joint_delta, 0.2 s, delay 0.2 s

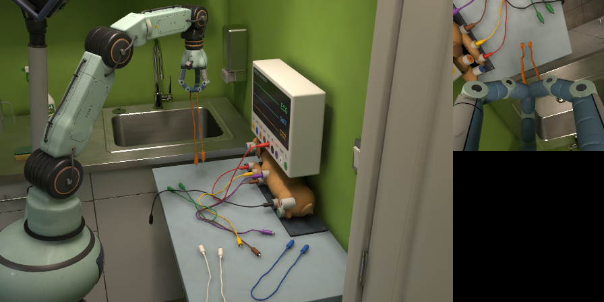R joints -37 23 62 -5 90 -90, 438 315 338, -1 -1 -100, -60 80 0, 0, tips 0 -6 133, 8 4 134, -6 3 134. Torso joints 282. Camera 130 -1302 887, 23 88 -43, 97 -25 -1

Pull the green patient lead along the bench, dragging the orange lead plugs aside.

R488589353496556321500t500507495i490495492m511495492
